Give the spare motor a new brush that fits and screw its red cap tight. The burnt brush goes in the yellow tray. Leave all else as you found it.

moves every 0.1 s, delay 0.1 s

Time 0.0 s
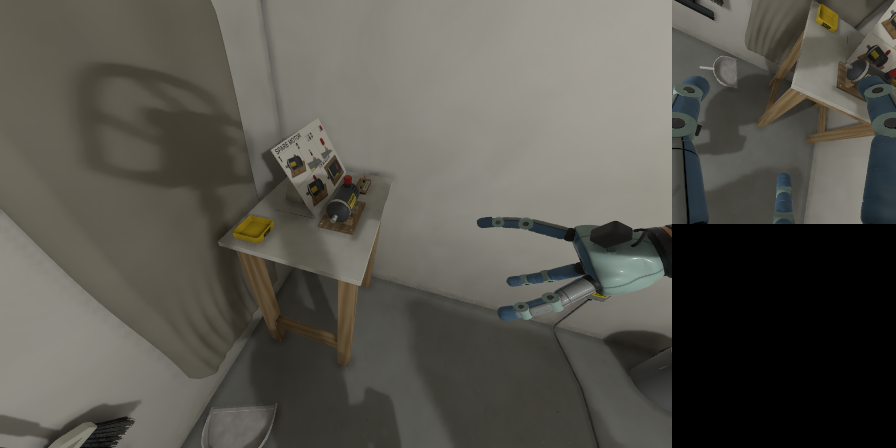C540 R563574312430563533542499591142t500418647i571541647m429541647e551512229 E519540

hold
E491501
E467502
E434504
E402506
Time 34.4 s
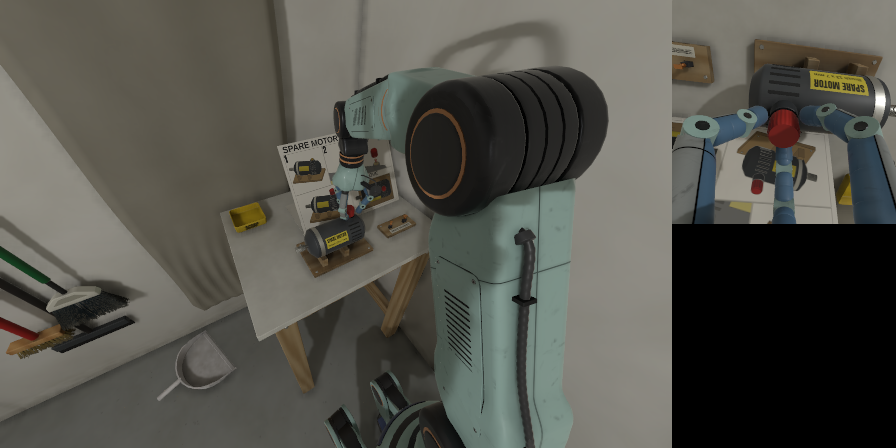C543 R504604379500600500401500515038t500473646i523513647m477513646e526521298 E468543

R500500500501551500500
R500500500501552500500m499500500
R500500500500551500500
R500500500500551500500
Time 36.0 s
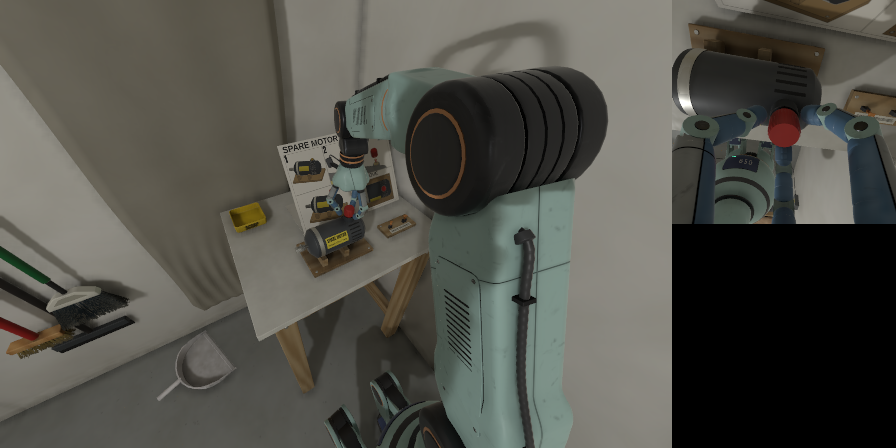C543 R504604379500600500600500498038t500473646i523513647m476513646e526521298 E468543

R500500500501551500500
R500500500501550500500
R500500500500550500500
R500500500500542500500
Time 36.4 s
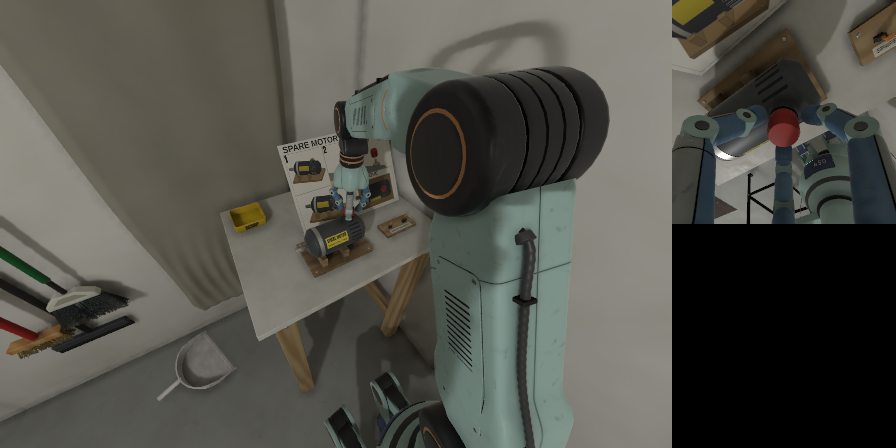C543 R504604379500600500570500429038t500473646i523513647m476513646e526521298 E468543

R500500500500530500500
R500500500500516500500
hold
hold
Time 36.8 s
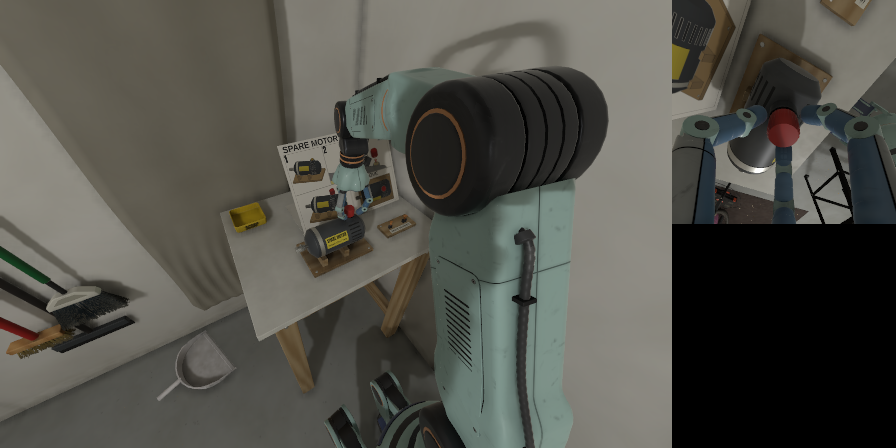C543 R504604379500600500547500412038t500473646i523513647m476513646e526521298 E468543

hold
hold
hold
R500501500
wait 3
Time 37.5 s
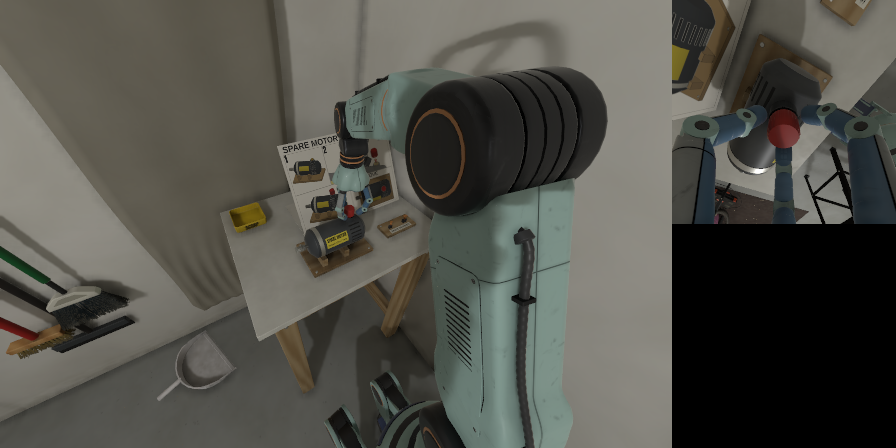C543 R504604379500600500547500412038t500473646i523513647m476513646e526521298 E468543

R500500500500500499500t500504500i495497500m504498500
hold
R499499500500499500500t500504500m504498500
Rt500504500i495497500m504498500
R500499500500499500500t500504500i495497500m504498500
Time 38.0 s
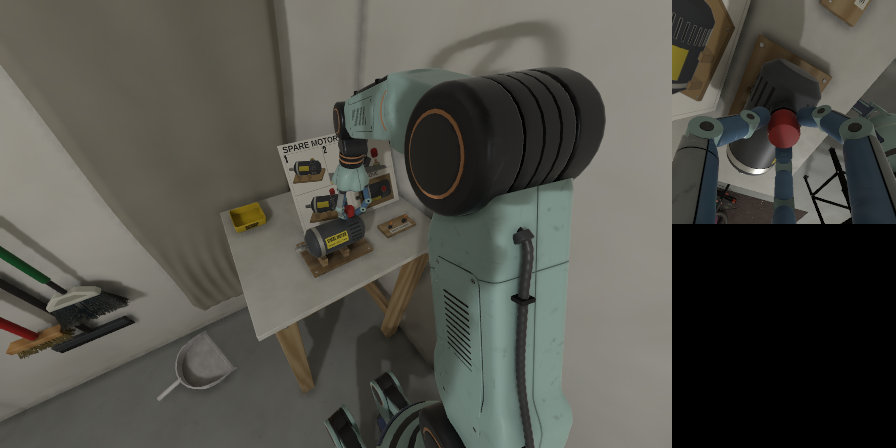C543 R504604379500600500548500412029t500478646i519511647m480511646e526521298 E468543

R500500500500497500500t500504500i499500499m504498500
R500500500500490500500t500499500i500500499m502499500
R500500500500481500500t500512495i483490491m515491492
R500500500500467500500t500521489i471482481m526485483
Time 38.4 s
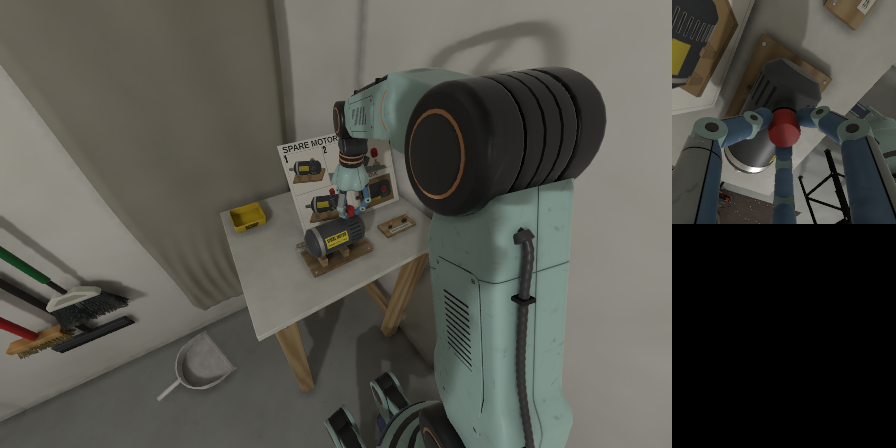C543 R504604379500600500558500418027t500478647i518511647m482510647e526521298 E468543

R500500500500455500500t500524487i469481479m529485480
R500500500499451500500t500524487i469481478m530484479
R500499499499449500500t500527484i467479474m533483475
R500499499499448500500t500529482i464477470m536481471
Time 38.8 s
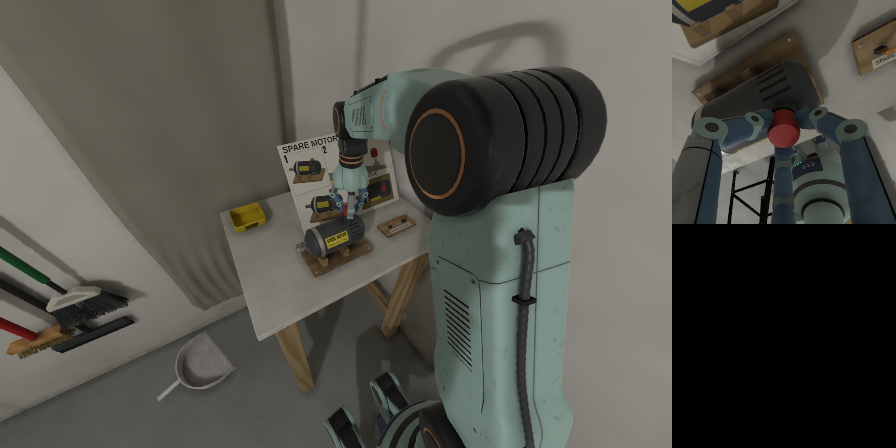C543 R504604379501600500596499472022t500480646i516510646m483509646e526521298 E468543

R500499499499449500500t500530481i463477468m537481469
R500499500499449501500
R500499500500449501500
R500499499500449500500
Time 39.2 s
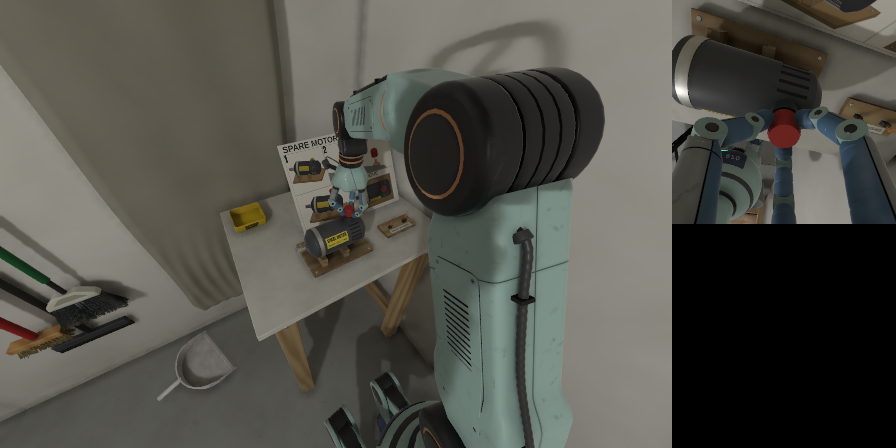C543 R504604379500600500583500556022t500481645i516510646m483509646e526521298 E468543

R500499499499450500500
R500499500499449500500
R500499500499449500500
R500499499499449500500
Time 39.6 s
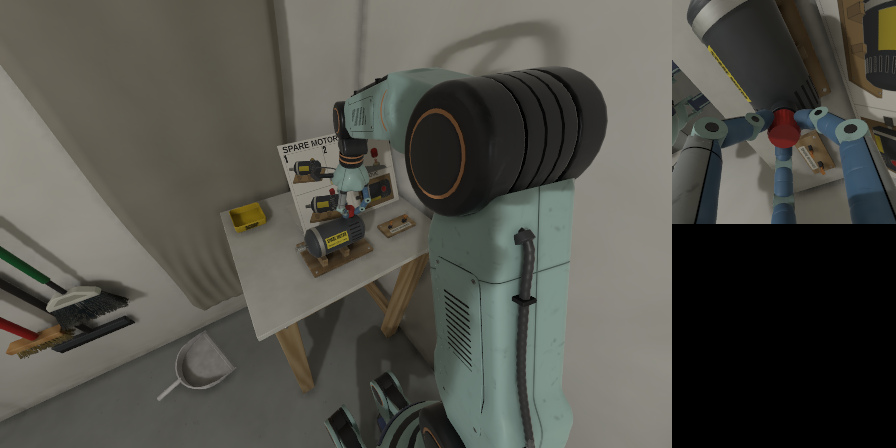C543 R504604379501600501530499595022t500481645i516510646m483509646e526521298 E468543

R500499499499449500500
R500499499499449500500
R500499500499449500500
R500499500499449500500
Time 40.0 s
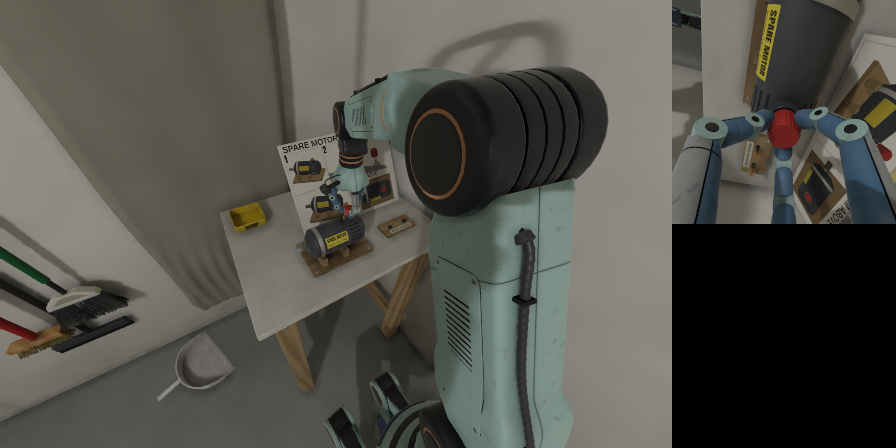C543 R504604379500600500447500585022t500481645i516510646m483509646e526521298 E468543

R500499499499448500500
R500499499499449500500
R500499499499450500500
R500499499500449500500
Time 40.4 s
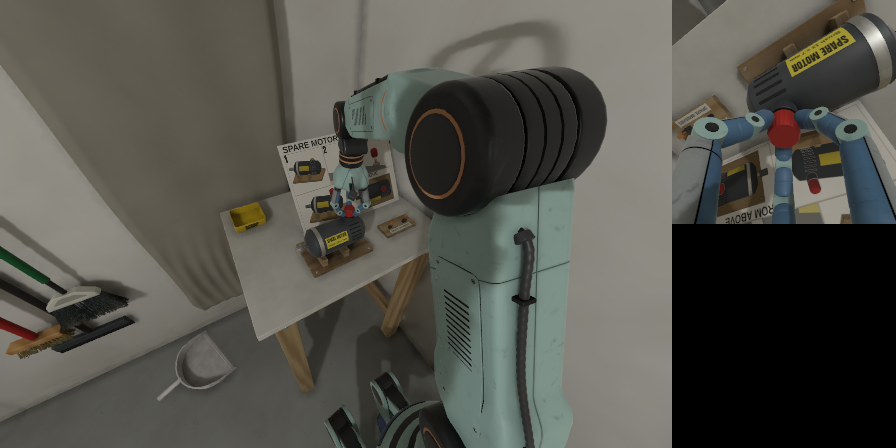C543 R504604379500600500405500532022t500481645i516510646m483509646e526521298 E468543

R500499499500450500500i464476468m538481468
R500499499499449500500
R500499500499449500500
R500499499500449500500
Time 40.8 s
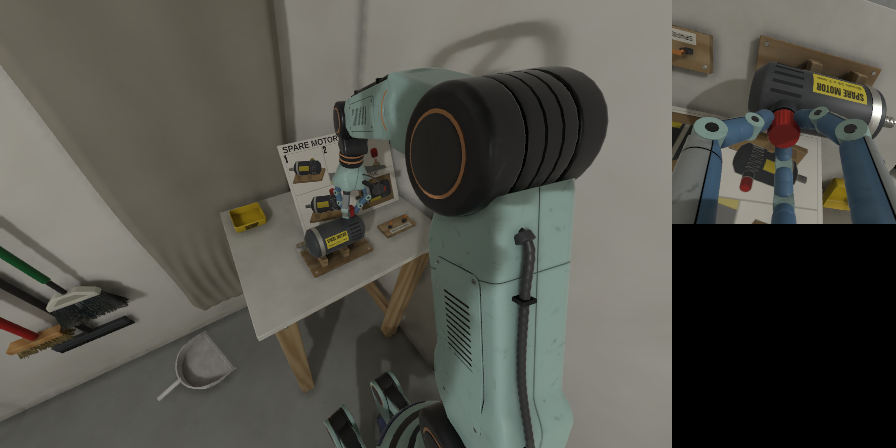C543 R504604379500600500410500457022t500481645i516510646m484509646e526521298 E468543

R500499499500449500500
R500499499500449500500
R500499499500451500500
R500499499500459500500
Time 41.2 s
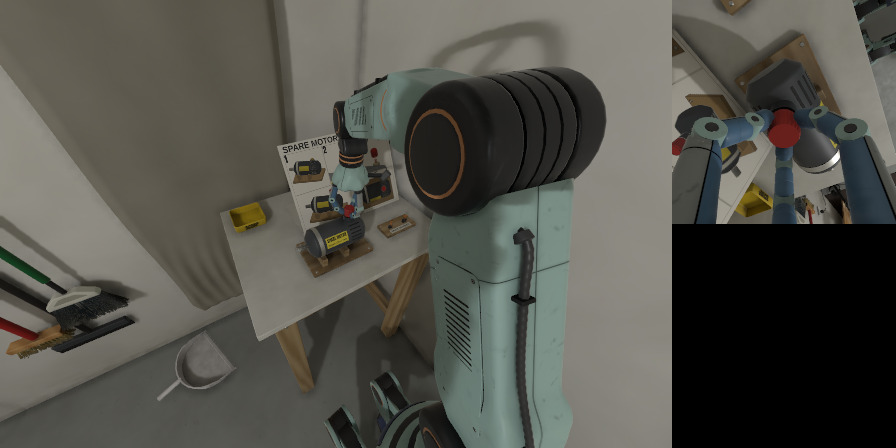C543 R504604379500600500465500406022t500481645i517509646m484509646e526521298 E468543

R500499500500469500500
R500499500500483500500
Rt500528483i465478472m534482472
Rt500523488i471481480m529485480
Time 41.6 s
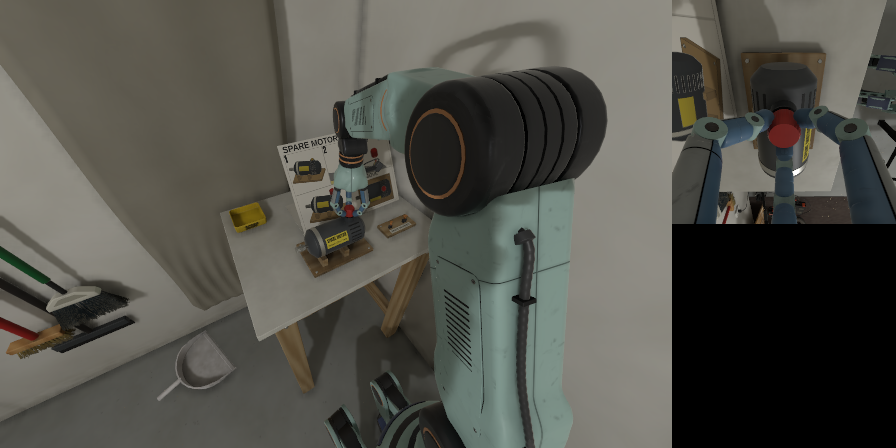C543 R504604379500600500503500400022t500481645i517509646m484510645e526521298 E468543

Rt500521488i472482480m527486481
hold
Rt500522488i471482480
Rt500512495i484490492m515492492
R501499500500501500500t500501500i499500500m501500500
R501499500500506500500t500498500i502501500m498501500
R500500500500515500500t500496500i503502500m497502500
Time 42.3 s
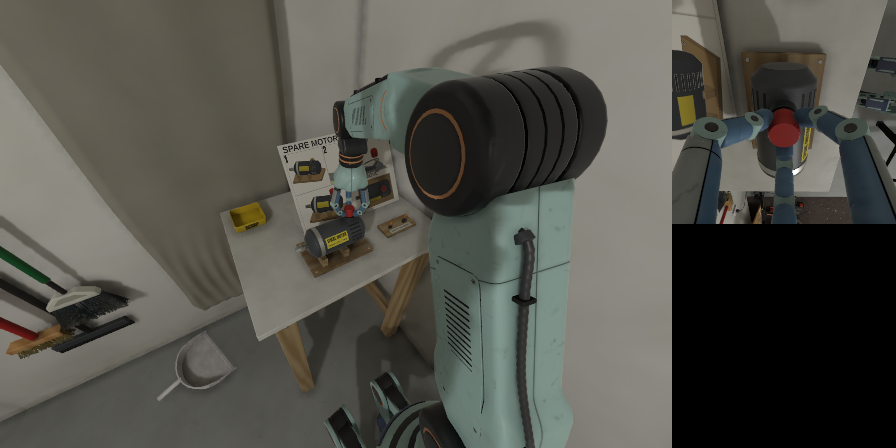C543 R504604379500600500501500400025t500479646i518510647m483511646e526521298 E468543

R500500500500527500500t500494499i506504499m495503499
R500500500500540500500t500493500m494503500
R500500500501549500500t500497501
R500500500501550500500i501501500m498501501
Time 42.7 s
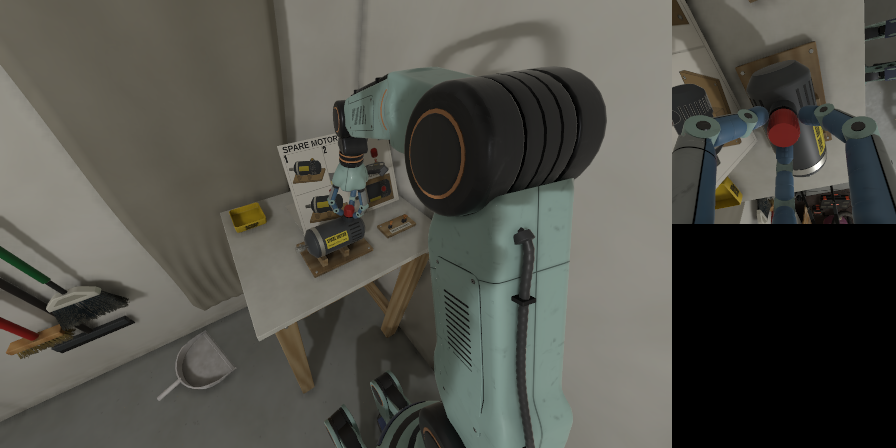C543 R504604379500600500454500411038t500472646i523513646m478514646e526521298 E468543

R500500499500550500500
R500501500500551500500
R500500500500550499500
R500500500500551499500
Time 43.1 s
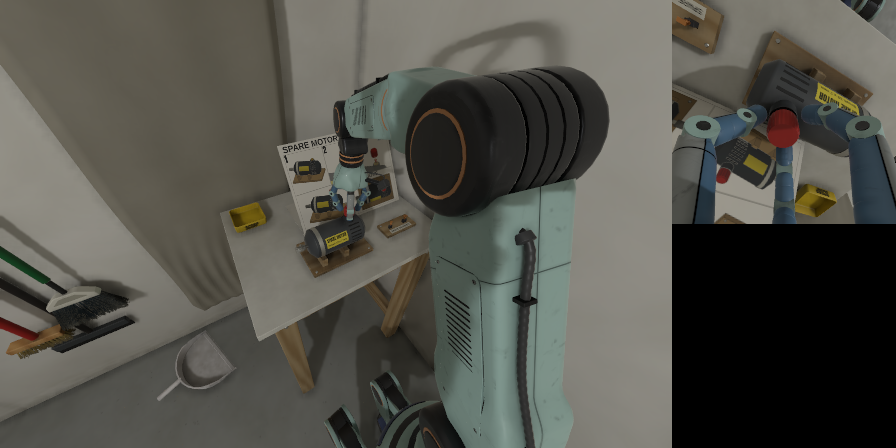C543 R504604379500600500405500469039t500473647i524514646m476514647e526521298 E468543

R500500500501551500500
R500500500501550500500
R500500500500550500500
R500500500500551500500
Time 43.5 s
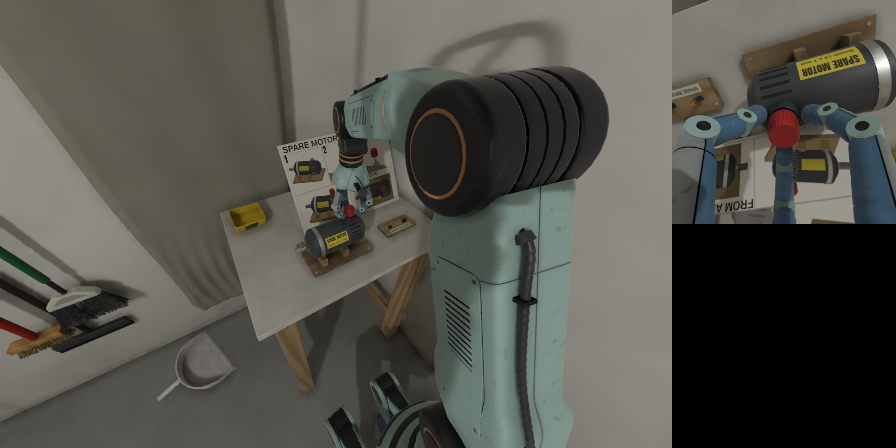C543 R504604379501600500410500544039t500473647i524514646m476514647e526521298 E468543

R500500500501551500500
R500500500501552500500
R500500500500551500500
R500500500500551500500
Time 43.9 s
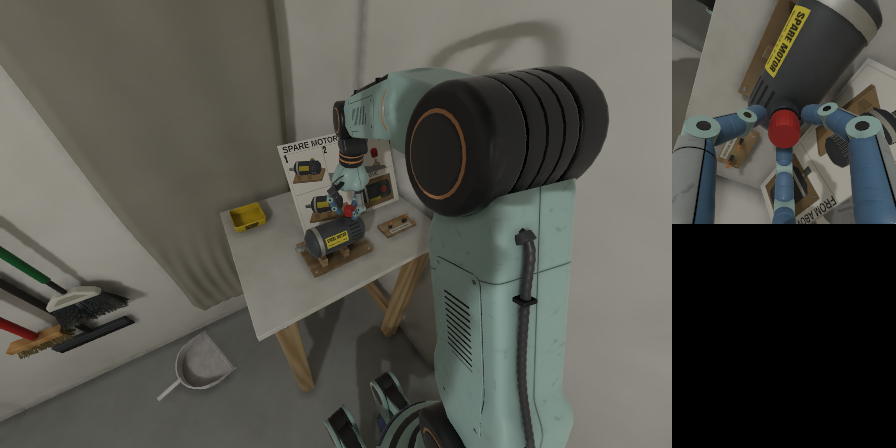C543 R504604379500600500466500594039t500473647i524514646m476514647e526521298 E468543

R500500500501552500500
R500500500501551500500
R500500500500550500500
R500500500500551500500
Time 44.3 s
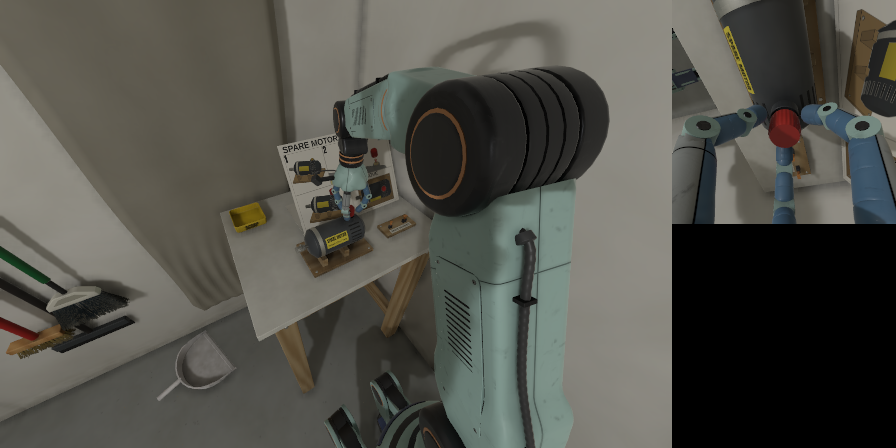C543 R504604379500600500551500586039t500473647i524514646m476514647e526521298 E468543

R500500500501551499500
R500500500501551499500
R500500500500550500500
R500500500500551500500
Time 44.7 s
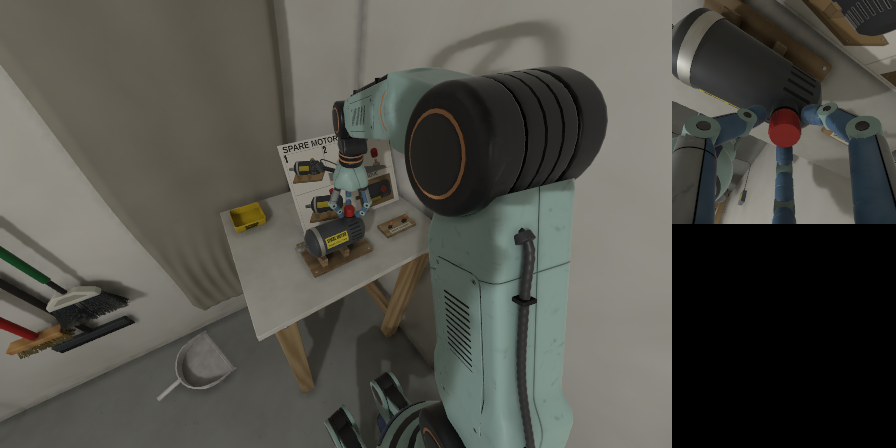C543 R504604379500600500597500526039t500473647i524514646m476514647e526521298 E468543

R500500500501551500500
R500500500501552500500
R500500500501552500500
R500500500500550499500
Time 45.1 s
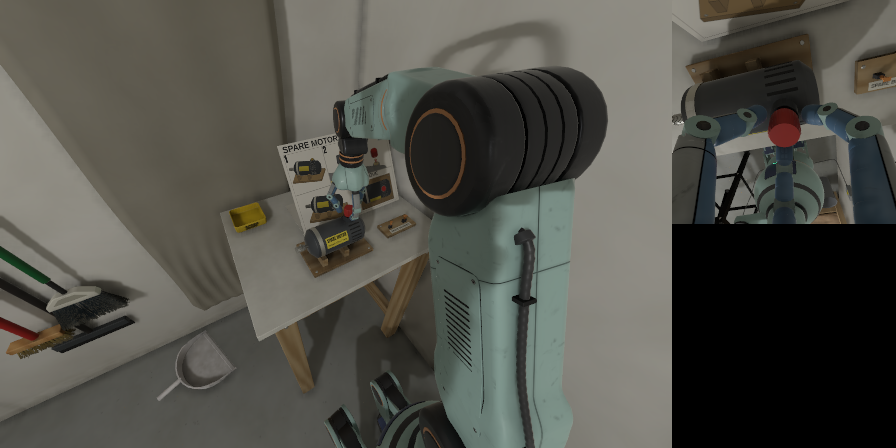C543 R504604379500600500591500459039t500473647i524514646m476514647e526521298 E468543

R500500500500545499500
R500500500501536500500
R500500500501524500500
R500500500500511500500
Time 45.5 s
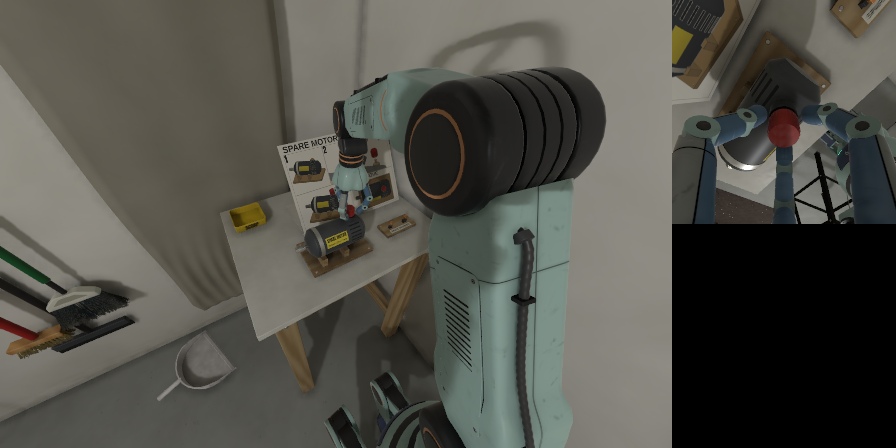C543 R504604379500600500551500414039t500473647i524514646m476514647e526521298 E468543

hold
hold
hold
Rt500506500i496498500m504497500
R500500500500499500500
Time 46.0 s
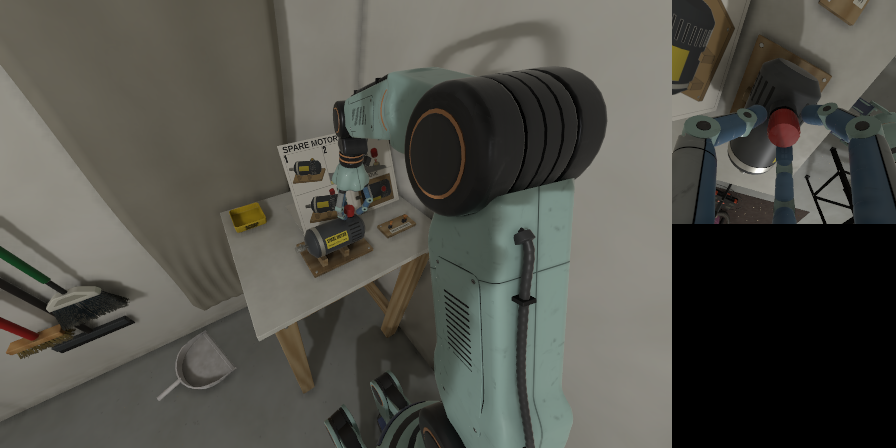C543 R504604379500600500547500412039t500473647i524514646m477514647e526521298 E468543

Rt500506500i496498500m504497500
R500500500500499500500t500506500i496498500m505497500
R500500500500498500500t500501499i496498500m505497500
R500500500500497500500t500500499i496498500m505497500
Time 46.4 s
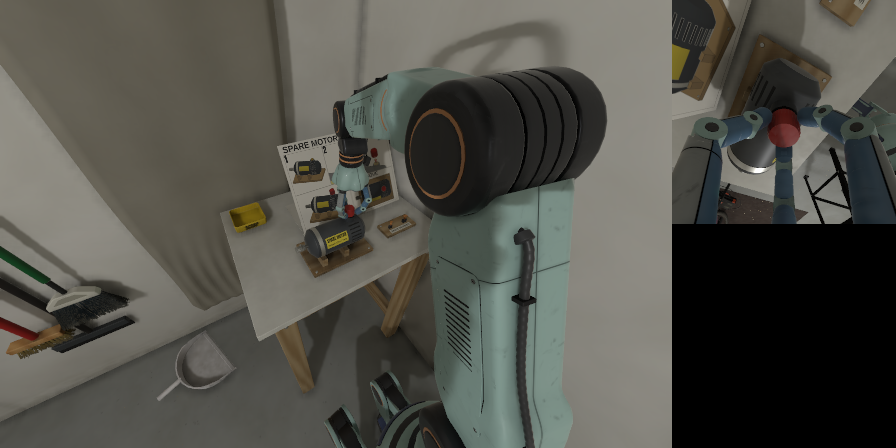C543 R504604379500600500548500412027t500479648i519511647m481511647e526521298 E468543

R500500500500490500500t500508497i493496497m508496496
R500500500500481500500t500522490i479487487m523487486
R500500500499468500500t500532482i467480474m535481472
R501499500499456500500t500534478i464478468m538479467
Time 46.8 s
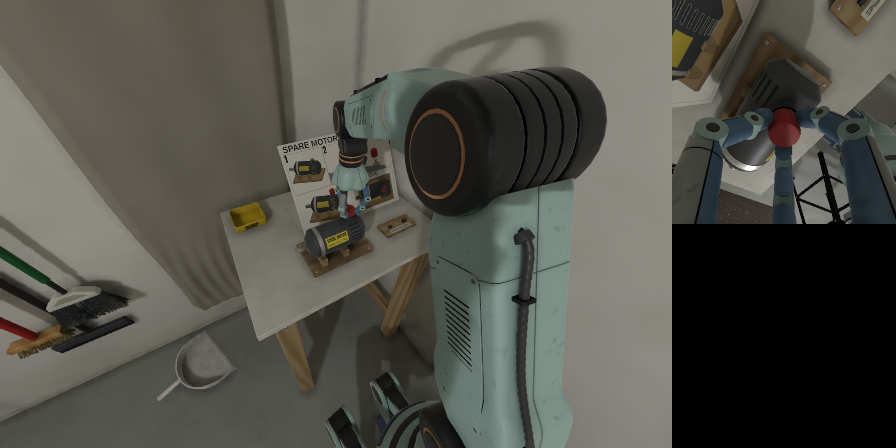C543 R504604379500600500566500425023t500481647i517511646m483509647e526521298 E468543

R501499500500451501500t500533479i464478469
R501498500500450501500
R501498500500450500500
R501498500500450500500
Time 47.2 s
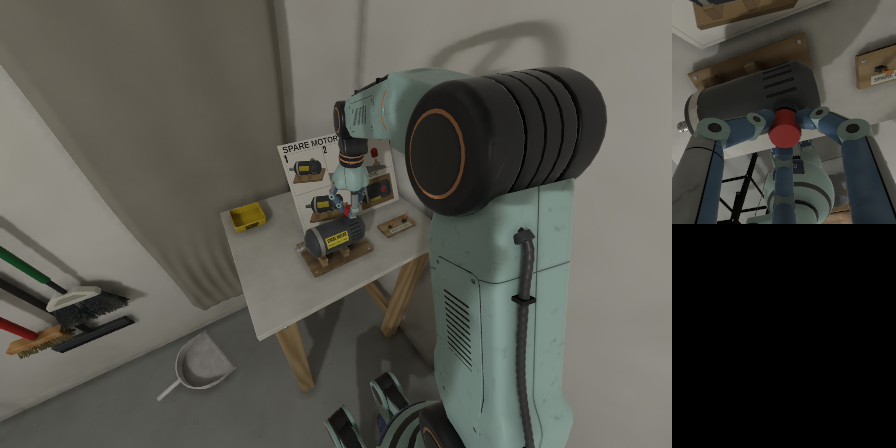C543 R504604379500600500599500488022t500482646i517511646m484510646e526521298 E468543

R501498500500449500500
R501498500499451500500
R500498500499451500500
R500498500500450501500
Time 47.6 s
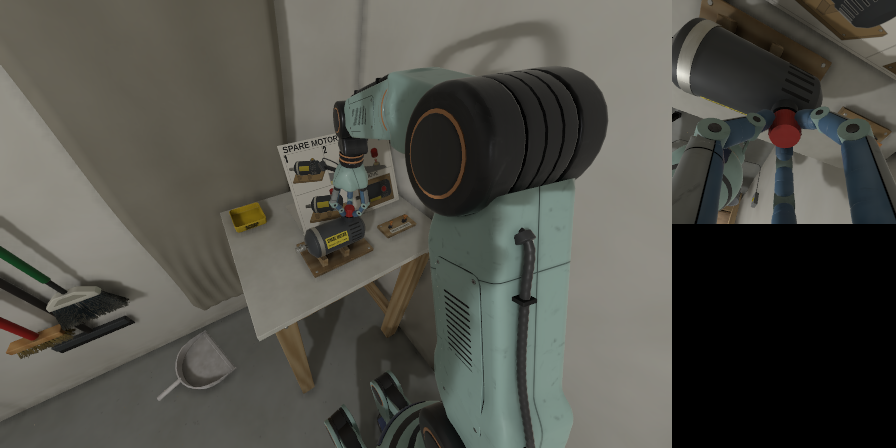C543 R504604379500600500580500561022t500482646i517511646m484510646e526521298 E468543

R500497500500450501500
R500497500500450500500
R500497500500449500500
R500497500500451500500
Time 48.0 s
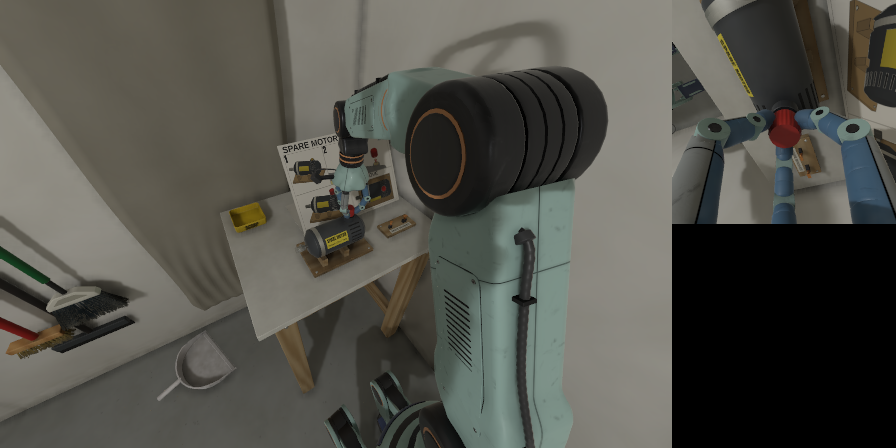C543 R504604379500600500507500600022t500482646i517511646m484510646e526521298 E468543

R500497500499450500500
R500497500499449500500
R500497500500450501500
R499497500500452501500
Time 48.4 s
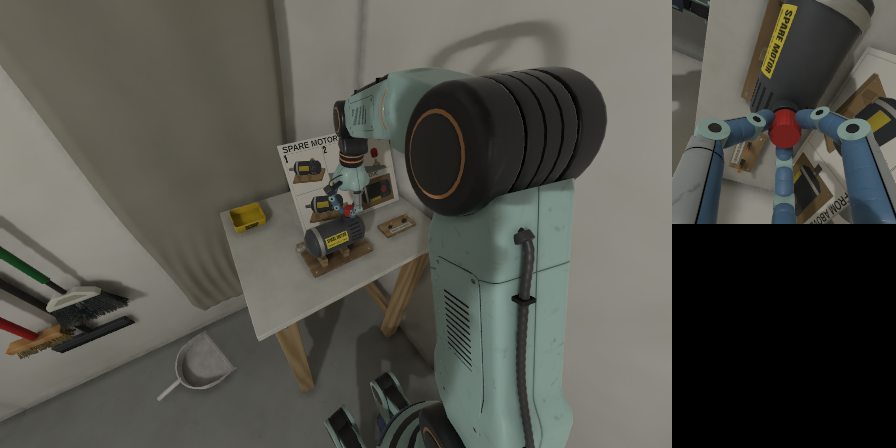C543 R504604379500600500443500582022t500482646i517511646m484510646e526521298 E468543

R499497500500460500500
R500497500499470500500
R500500500499483500500
R500501500500495500500
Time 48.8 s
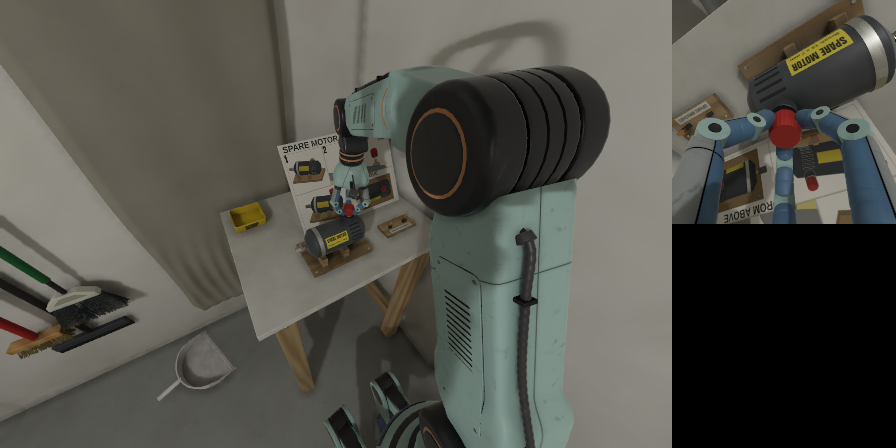C543 R504602379500600500409500541022t500482646i517511646m484510646e526521298 E468543

Rt500527484i470479476m532480474
Rt500523488i474482482m528483480
R500499500
R500491500
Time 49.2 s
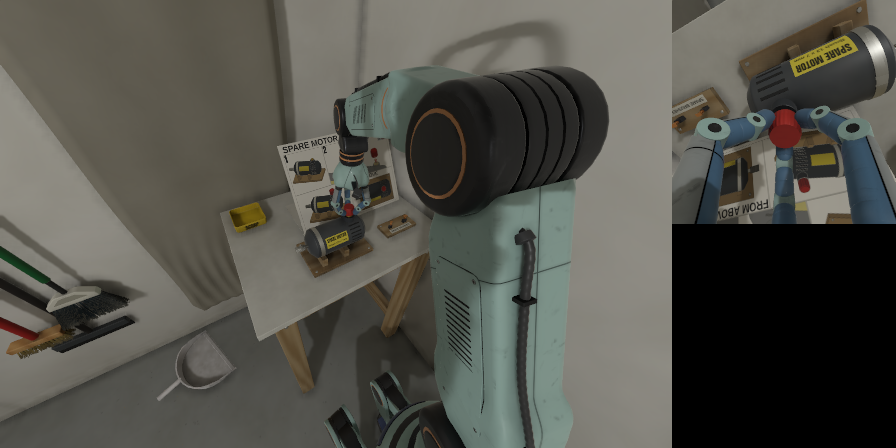C543 R504603379500600500408500539022t500481646i517510646m484510646e526521298 E468543

R502482500
R510483498503500501500
R520489497507501502500
R528500494511502502500
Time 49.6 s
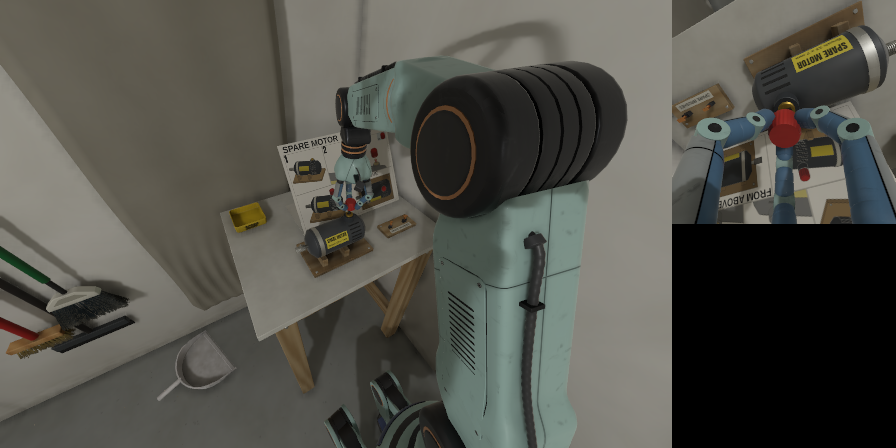C543 R507597379499600504408497540022t500481647i517510646m484510646e529518292 E468543

R533510491515502502500
R535519488515502502500t500525486i472482480m529482478
R535526486514502501500t500528483i469480475m532480473
R535533486508503500500t500531480i466479471m535478469
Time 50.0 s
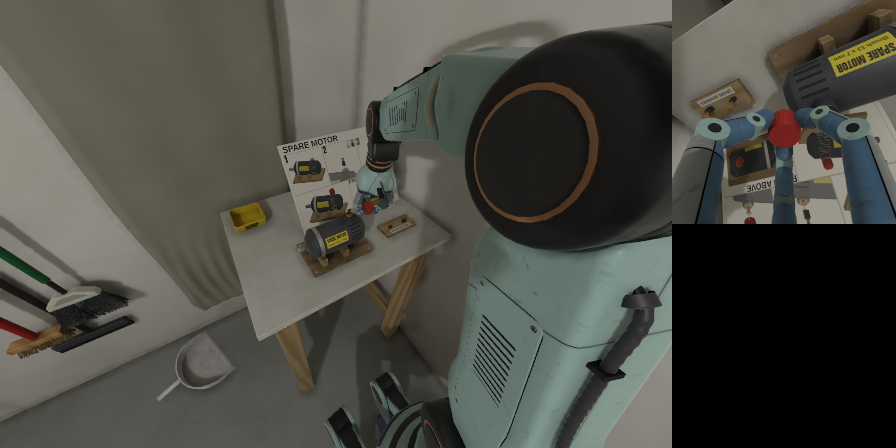C543 R523604374496596527410484541022t500481647i517510646m484510646e532512278 E468543

R532536487500504499500t500532479i464478469m536478467
R526538491491503498500m536478468
R520537493486502497500
R514534495485502498500t500530482i466479473m534479472
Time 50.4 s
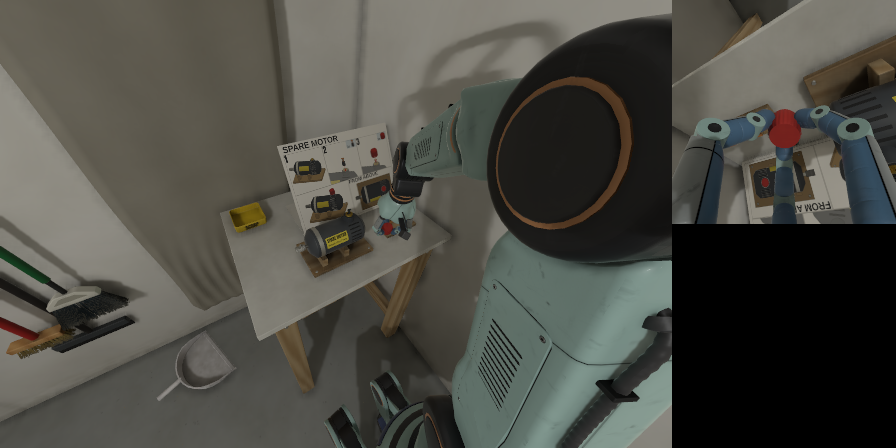C543 R534618370498598520411489545022t500482646i517510645m484509646e533514285 E468543

R509530496487502499500t500524487i472482480m528482479
R505525499490501499500t500523488i473483482m527483481
R502521500493501499500i473483481
R501515500496501500500t500524487
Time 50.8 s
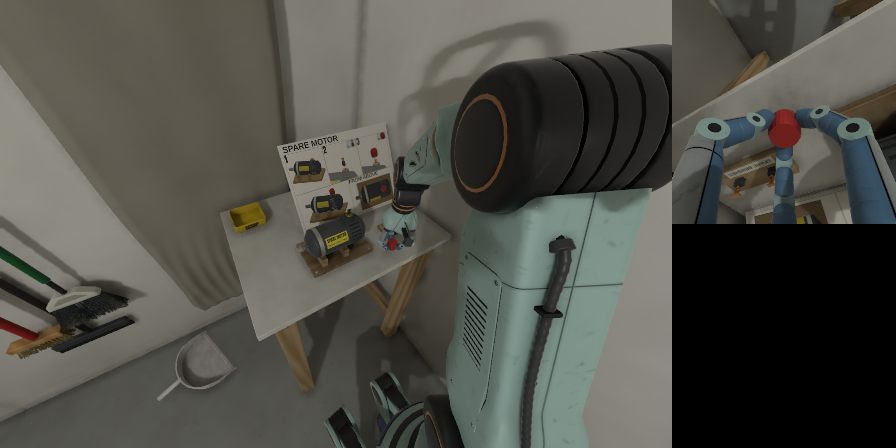C543 R538632369500600502413499548022t500481647i517510646m484509646e534519297 E468543

R500510499
R500507500
R500507500
R500505500499500500500
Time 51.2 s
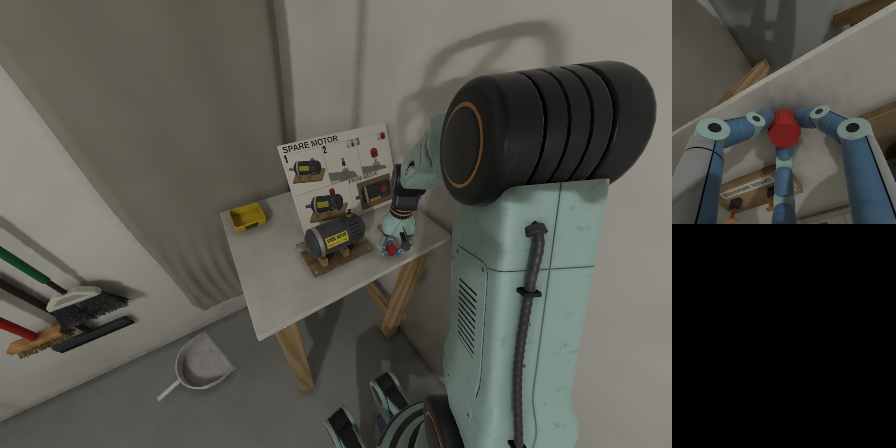C543 R538636368500600501413500549022t500481647i517510646m484509646e534521300 E468543

hold
Rt500526486i471482480m528482479
Rt500528483i468480475m531480474
Rt500529483m532480474
Rt500524487i473483481m526483481
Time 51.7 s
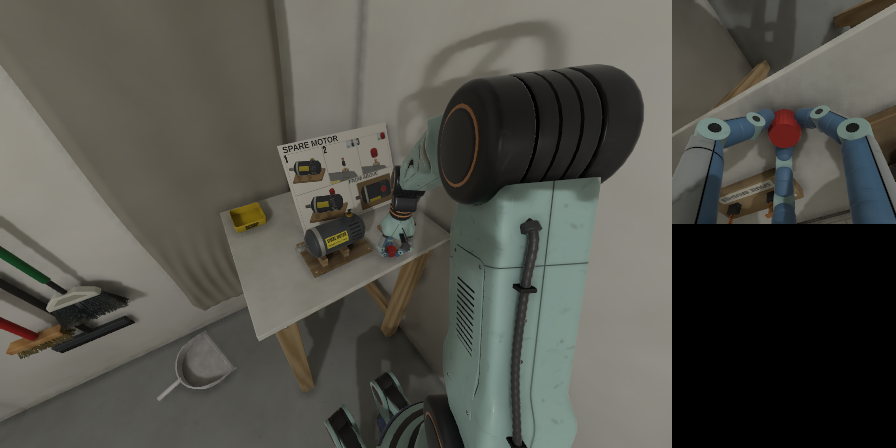C543 R538636368500600500413500549022t500481647i517510646m484509646e534521300 E468543

R500501500
hold
Rt500526486i471482480m528482479
Rt500528483i468480475m531480474
Rt500531480i465479471m534478470
Rt500526486i471482479m529482479
Rt500509497i489493495m511493495
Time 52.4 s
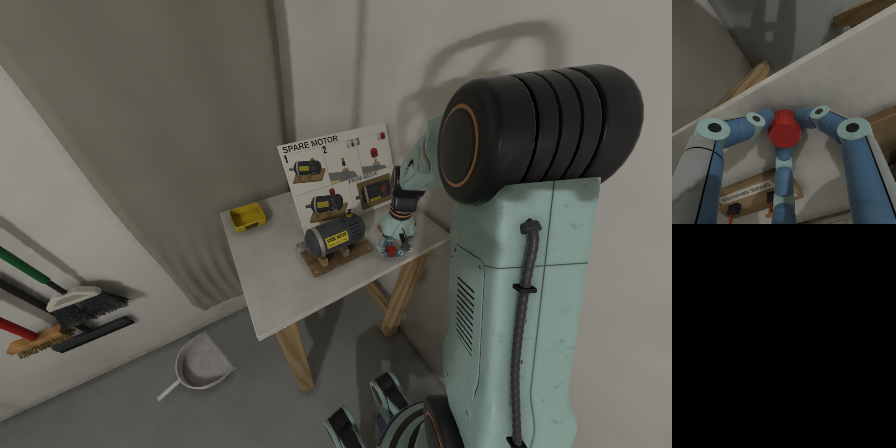C543 R538636368500600500413500549022t500481646i517510646m484509646e534521301 E468543

Rt500499500i501500500m499500500
Rt500497500i503501500m497501500
R500502500t500495500i504502500m496502500
Rt500493499i506504500m494503500
Rt500492499m494504500
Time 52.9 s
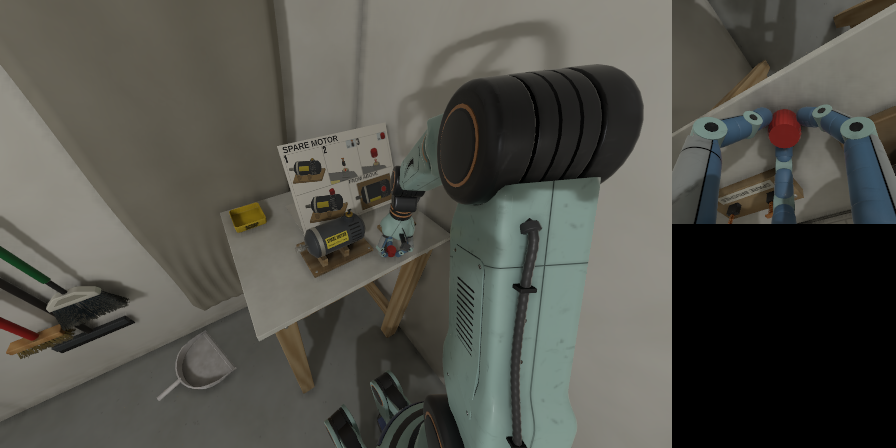C543 R538636368500600500413500549030t500478647i521511646m481511646e534521301 E468543

Rt500493500i502501501m494504501
R500498500t500499501i500500501m495503501
R500488500m495503501
R499477500501500500500t500502500m499500500
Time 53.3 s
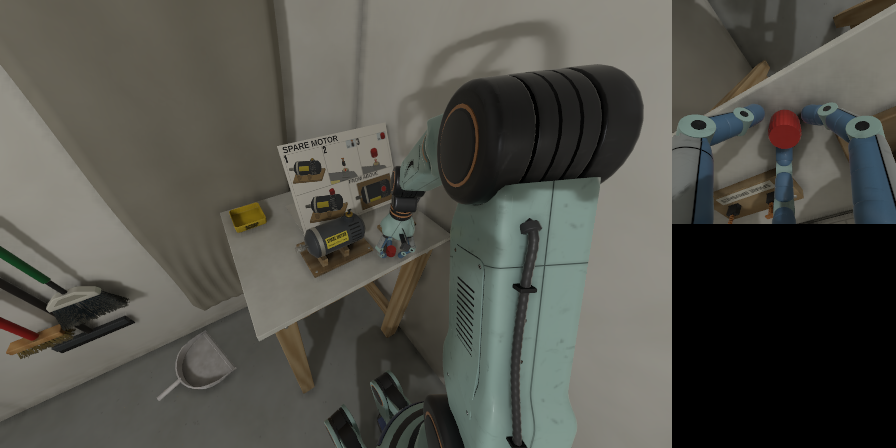C543 R538636368500600500413500549041t500471647i524514647m475515647e534520299 E468543

R496472499504500500500m501499500
R492473498507500500500t500501500m503498500
R486473498510500501500m502499500
R481473498513500502500
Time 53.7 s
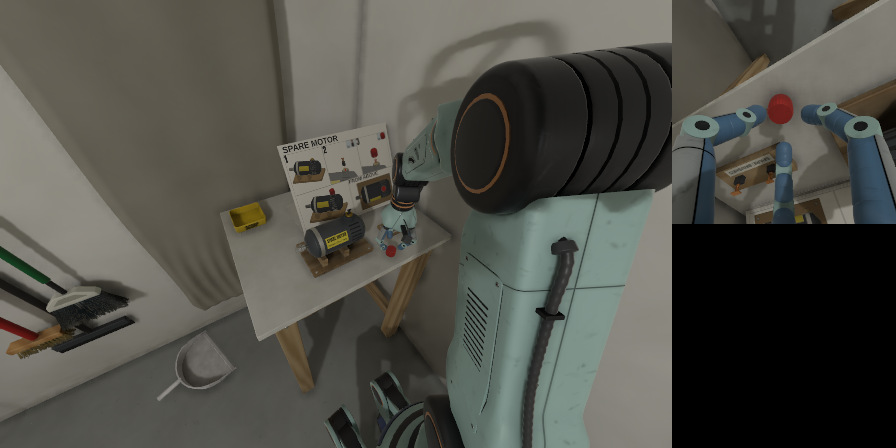C543 R535624368500600508413496549039t500472647i524513647m476514647e533515288 E468543

R476471500515499502500
R472469502514499503500
R469469506506500503500
R469470510498500502500
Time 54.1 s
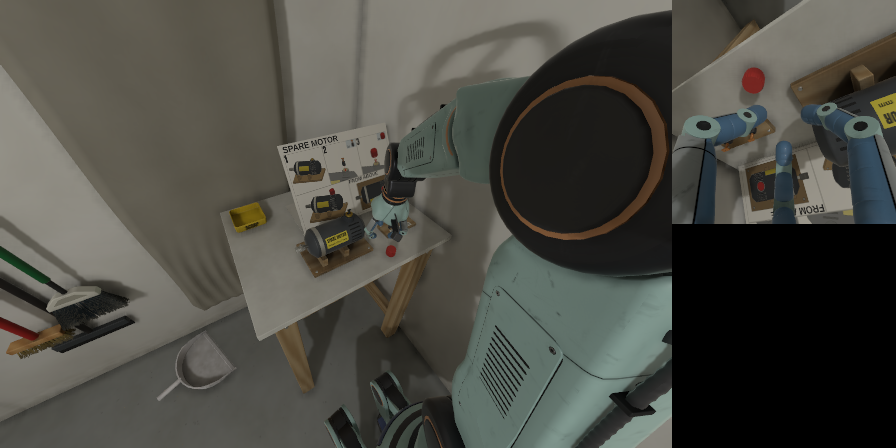C543 R524610369496596527413483546039t500473647i524513647m476514647e533512275 E468543

R469472513491500500500
R470474514486500498500
R473480516486500498500
R478486516488500498500
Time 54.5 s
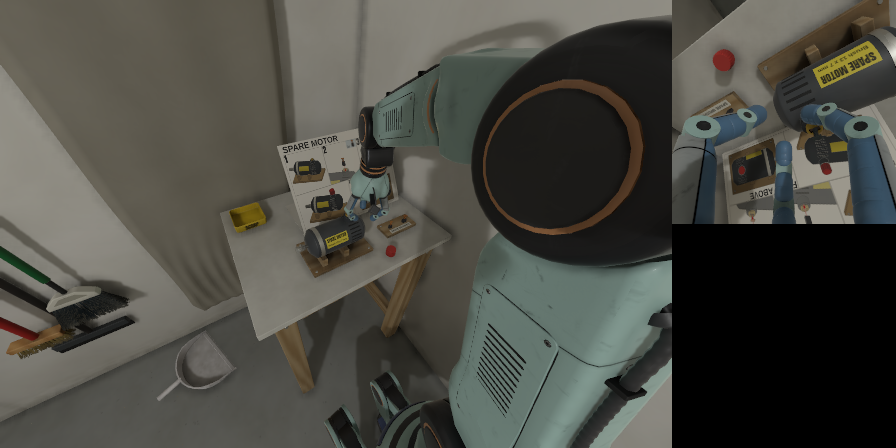C543 R511598374497599513413492548039t500473647i524513647m476514647e530515286 E468543

R482495514490500498500
R487503511494499499500
R494505506497499499500
R499502501499500500500
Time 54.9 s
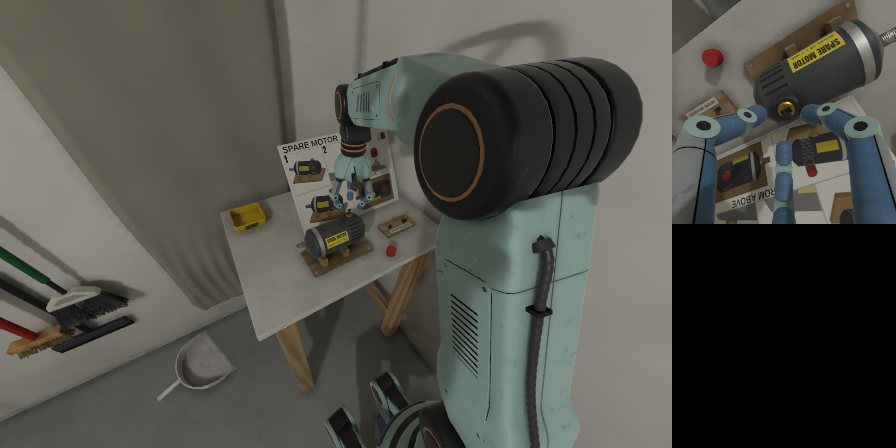C543 R504597379500600501412500548039t500473647i524513647m476514647e527520297 E468543

hold
hold
R500508501t500506500i495497500m504498500
R500515501500501500500
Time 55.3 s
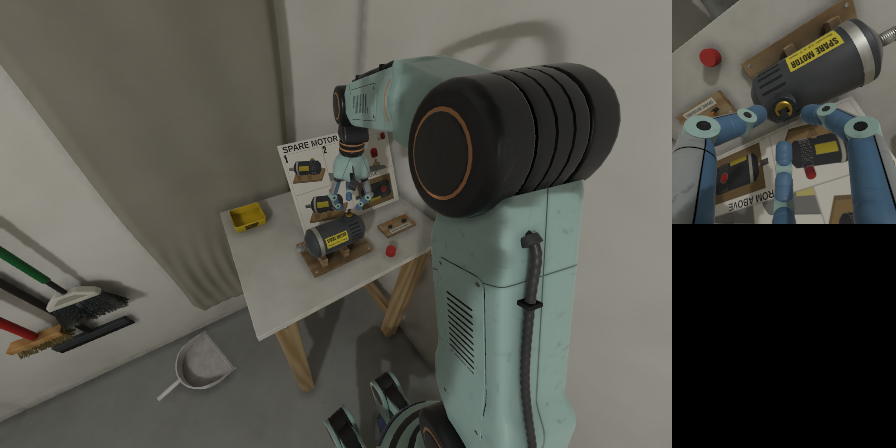C543 R504597379500600500412500548038t500473647i523513647m476514647e526520297 E468543

R501516500t500506500i495497500m504497500
R501512500500501500500t500506500i495497500m504497500
R500507500t500506500i495497500m504497500
Rt500506500i495497500m505498500
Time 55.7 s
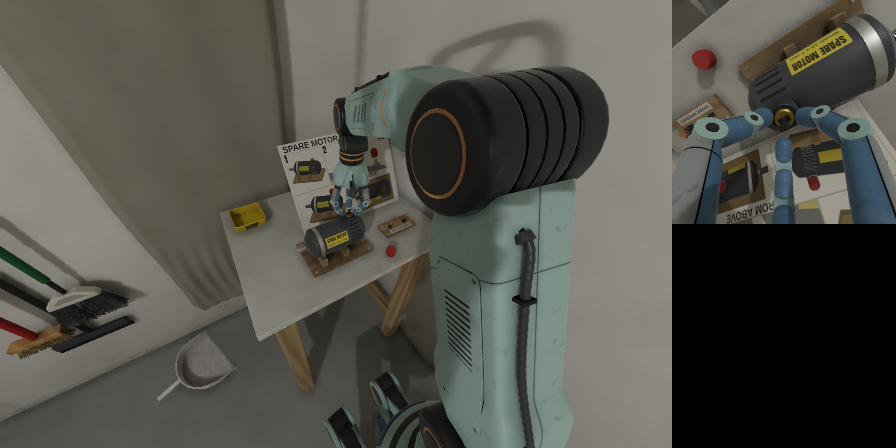C543 R504603379500600500413500550024t500481647i517510647m481511647e526521298 E468543

Rt500506500i495497500m505498500
Rt500506500i495497500m505498500
Rt500506500i494497500m505497500
Rt500506500i494497500m505497500
